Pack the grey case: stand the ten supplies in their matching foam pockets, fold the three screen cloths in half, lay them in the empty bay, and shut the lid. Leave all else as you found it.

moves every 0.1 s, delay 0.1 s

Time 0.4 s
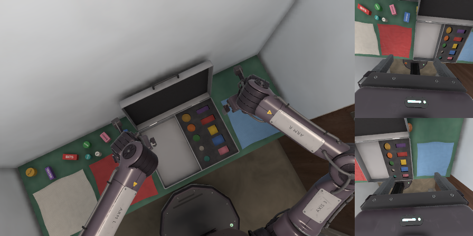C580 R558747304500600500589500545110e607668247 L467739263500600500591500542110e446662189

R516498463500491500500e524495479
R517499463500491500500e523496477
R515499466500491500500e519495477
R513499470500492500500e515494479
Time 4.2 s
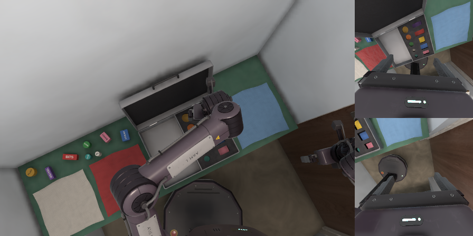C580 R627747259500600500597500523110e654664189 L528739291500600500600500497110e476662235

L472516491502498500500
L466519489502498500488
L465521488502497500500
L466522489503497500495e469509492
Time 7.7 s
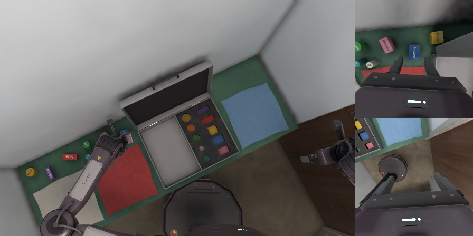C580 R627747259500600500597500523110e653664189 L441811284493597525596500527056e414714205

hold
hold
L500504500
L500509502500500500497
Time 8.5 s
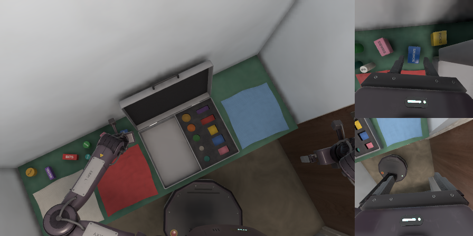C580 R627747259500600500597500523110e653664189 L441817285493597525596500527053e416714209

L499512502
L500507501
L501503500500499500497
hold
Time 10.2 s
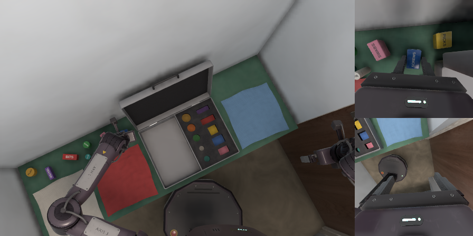C580 R627747259500600500597500523110e653664189 L440823287492597525596501527038e417716213

L500499498500500500497
L500499499
L500499500500500500497
hold
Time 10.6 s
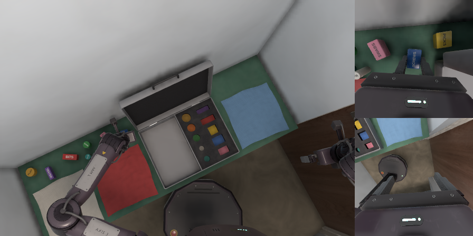C580 R627747259500600500597500523110e654664189 L440823287493597525596500527035e417716212

hold
hold
L501489497
L502477495
L503465494
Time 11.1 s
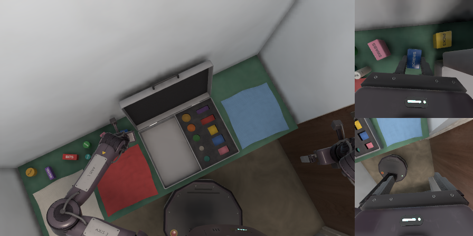C580 R627747259500600500597500523110e654664189 L440821286493597525596500527035e417715211

L506460492
L515464491500504500500
L526472490500510500500
L535482490499514500500e502494505
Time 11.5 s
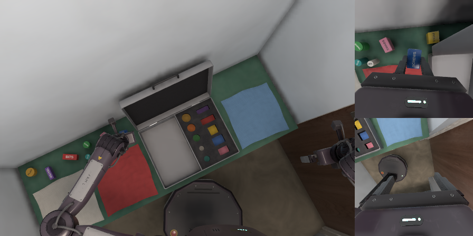C580 R627747259500600500597500523110e654664189 L444805283494596525597500525035e414713205

L541489490499515500500e504493512
L544492489500516500500e505495515
L545493489500517500500e506493516
L545493489500517500500
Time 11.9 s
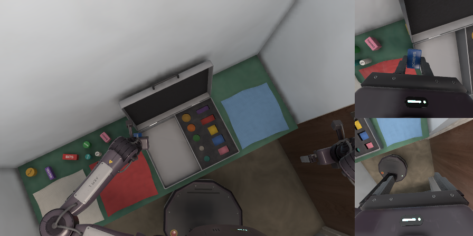C580 R627747259500600500597500523110e653664189 L461800279499597526600500502035e415711207

L545493489500516500500
L545493490500516499500
L545494491500517499500
L544496495500517500500
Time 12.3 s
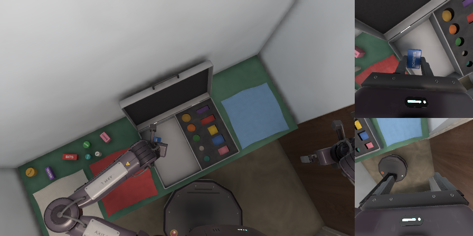C580 R627747259500600500597500523110e653664189 L481797275506597525597500477035e419708216

L543498498500517500500e521492532
L543499502500517499500e524492532
L543501504500517499500
L543501504500517500500
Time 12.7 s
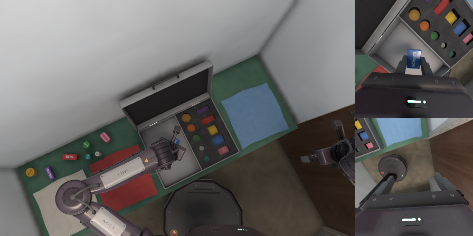C580 R627747259500600500597500523110e653664189 L500796274512597523588500452035e428705229

L543501504500517500500
L543501505500516500500e533497528
L543502504500516500500e532497525
L543501504501517499500e533499522
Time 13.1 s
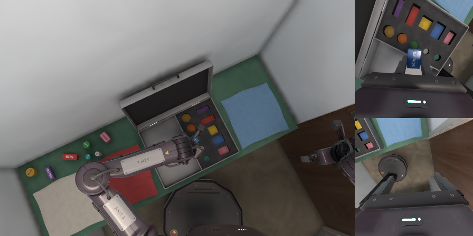C580 R627747259500600500597500523110e654664189 L519797276517597518573500431035e441704242

L542501504501517499500
L539502504500517500500
L534506503500516500500
L526513503500510499500
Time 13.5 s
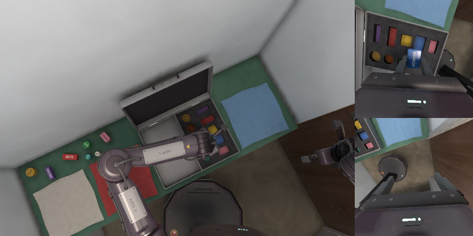C580 R627747259500600500597500523110e654664189 L538798278521597513552500415035e456704251

L519519503500504499500
L511520502
L504516501e512507504
L501509500501500500500e506502502
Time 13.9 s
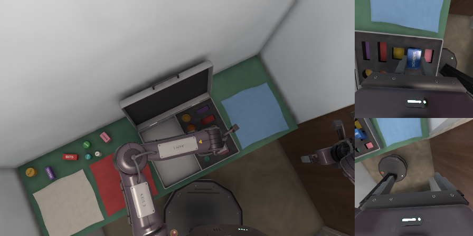C580 R627747259500600500597500523110e654664188 L548806280523597511544500410035e465709255

hold
L499499499
hold
hold
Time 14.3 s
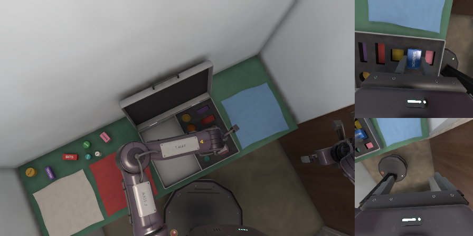C580 R627747259500600500597500523110e654664189 L548808280523597511544500410035e467710256

hold
L498499499
L497500499
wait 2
L499499499
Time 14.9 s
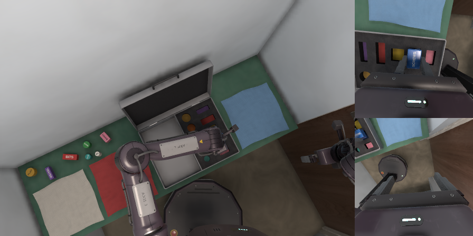C580 R627747259500600500597500523110e654664189 L548808280523597511544500410035e466710255

hold
L499500499
L500501500
L500503500
L500504499
L500505499
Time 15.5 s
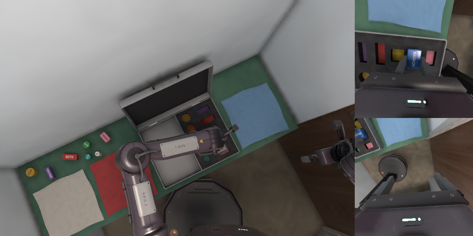C580 R627747259500600500597500523110e654664189 L548809280523597511544500410035e467710256

L499505499
L499505498
L499499499
hold
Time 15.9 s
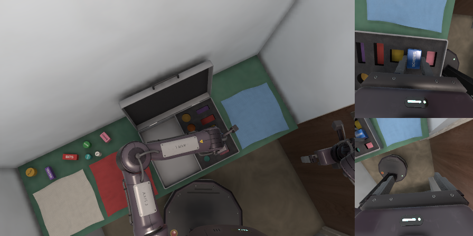C580 R627747259500600500597500523110e654664189 L548811280523597512544501410035e467711256

hold
hold
hold
hold
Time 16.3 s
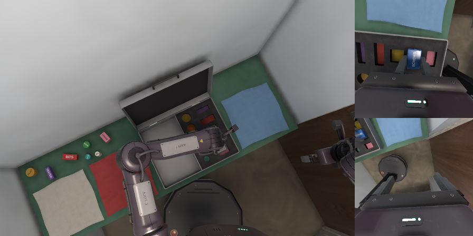C580 R627747259500600500597500523110e654664189 L548811280523597511544500410035e467711256

L499499498
hold
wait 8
L499500498
hold
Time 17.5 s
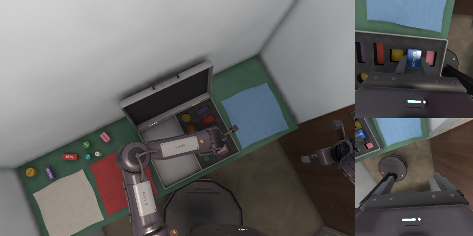C580 R627747259500600500597500523110e654664189 L548811280523597512544500410035e467711256

L499501499
hold
L499501499
L499502499
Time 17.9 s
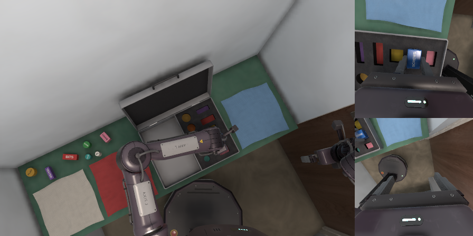C580 R627747259500600500597500523110e654664189 L548811280523597511544500410035e467712256

L499503499
L499502499
L499502499
L499502499
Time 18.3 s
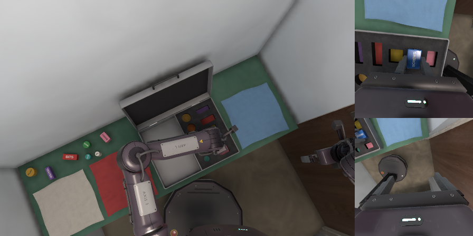C580 R627747259500600500597500523110e654664189 L548812280523597511544500410035e467712256

L499502499
L499502499
hold
L499500499
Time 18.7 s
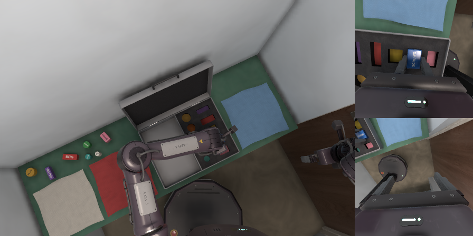C580 R627747259500600500597500523110e654664189 L548814280523597511544500410035e467713256

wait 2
L499499499500500499509
hold
L499500499500500500500
hold
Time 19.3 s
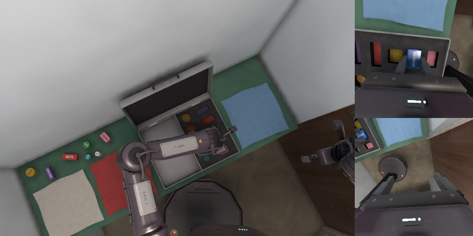C580 R627747259500600500597500523110e654664189 L548814280524596511544500410038e467713256

hold
hold
L499488499
L497477498
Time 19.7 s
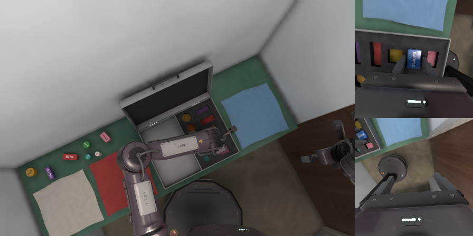C580 R627747259500600500597500523110e654664189 L548814280523597511544500410044e467713256

L491469497
L484467496500498500500e485480493
L478474496500492500500
L472486496500486500500
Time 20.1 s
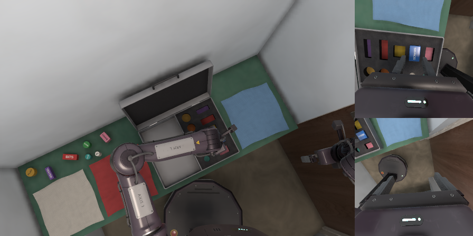C580 R627747259500600500597500523110e654664189 L545802279523597512545500411044e462707254

L467494496500483500500
L464496496500483500500
L462497496500483500500e475498485
L462497495500483500500
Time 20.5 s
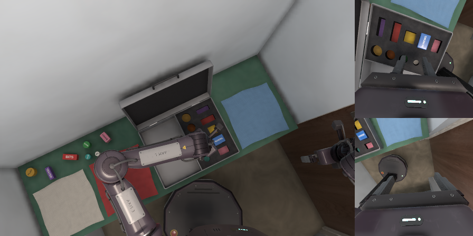C580 R627747259500600500597500523110e654664189 L531798278520597517565500424044e450705248

L462497495500484500500
L462497495500484500500
L462497495500483500500
L462498495500483500500
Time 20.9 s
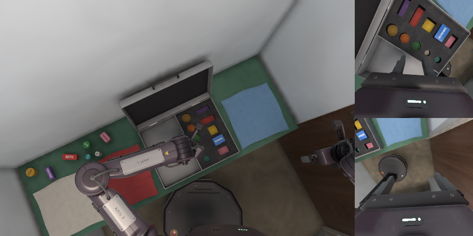C580 R627747259500600500597500523110e654664189 L514797276515596522582500443044e437705239

L462497495500484500500e481499478
L462497495499484501500
L462497495500483500500
L462498494500483500500
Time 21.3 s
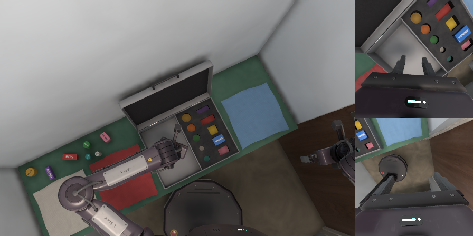C580 R627747259500600500597500523110e654664189 L497795274509597524594500465044e427705229

L462498495500483500500
L462497496500484500500
L461498498500484501500
L460500500500483501500
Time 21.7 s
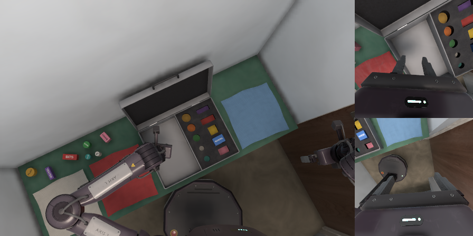C580 R627747259500600500597500523110e654664189 L481795273503597526600499490044e419708216

L459502503500483500500
L458503505500483500500
L457504506500484500500
L457504507500484500500
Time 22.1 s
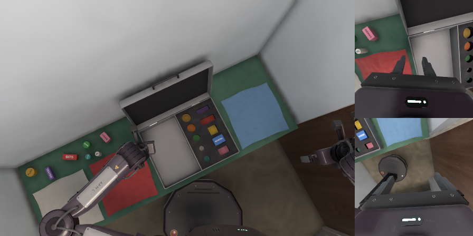C580 R627747259500600500597500523110e654664189 L462795274496597526599500517044e415711206

L458504507500483501500e499500493
L458504508500483501500e500498497
L458504508500484500500
L458504507500483500500
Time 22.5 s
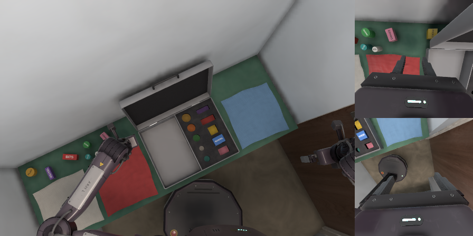C580 R627747259500600500597500523110e654664189 L443798278489597523591500541044e413712201

L459505506501483501500
L462508506501484501500
L468516506500488500500
L476525506500492500500
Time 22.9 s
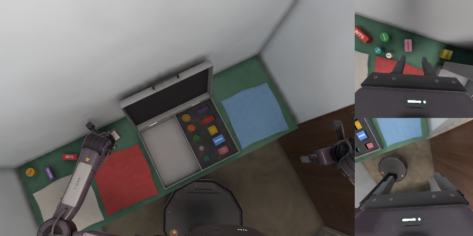C580 R627747259500600500597500523110e654664189 L425801282484597520578500563044e413713201

L487530504
L495530502
L498524500
L499518500
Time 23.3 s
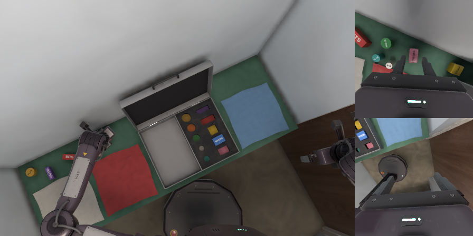C580 R627747259500600500597500523110e654664189 L418814284483597519573500568044e415715205

L500512500
L501508500
L501505500
L500503499
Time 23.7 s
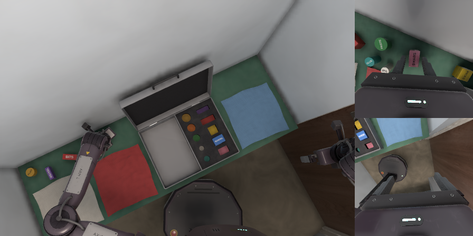C580 R627747259500600500597500523110e654664189 L417820285483597519573500568044e415716208

L500502499
hold
hold
L501499499
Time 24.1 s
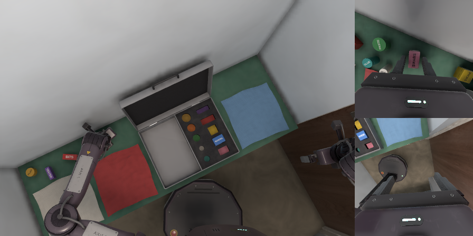C580 R627747259500600500597500523110e654664189 L417822285483597519573500568044e416716208

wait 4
L502499499
hold
hold
hold
L501499499500499500497
hold
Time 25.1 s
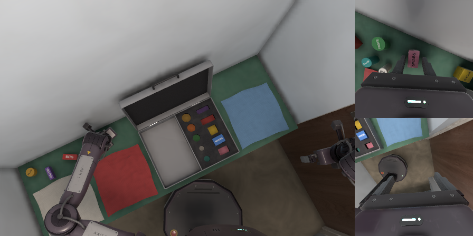C580 R627747259500600500597500523110e654664189 L418822285483597519573500568044e416716209

hold
hold
L500499499500500500497
hold
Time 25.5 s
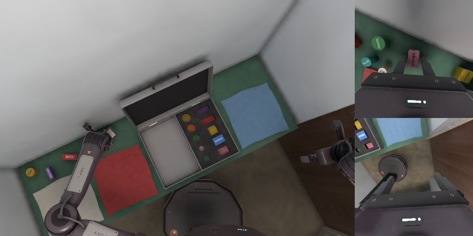C580 R627747259500600500597500523110e654664189 L418822285482597519573500569041e416716209

L501499499500500500497
hold
L501499499500500500497
hold
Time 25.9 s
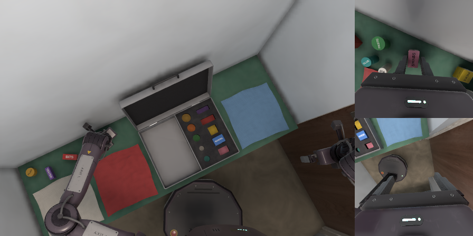C580 R627747259500600500597500523110e654664189 L418822285483597519573500569035e416716209

L500499499500500500497
hold
L500499499500500500497
hold
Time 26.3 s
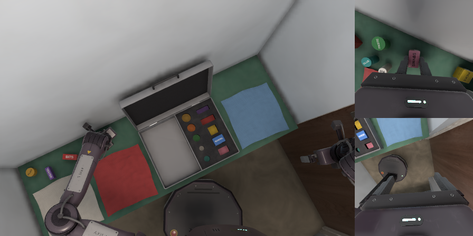C580 R627747259500600500597500523110e654664189 L418822285483597518573500569029e416716209

L501499499501500501497
hold
L501499499500500500500
L500499499
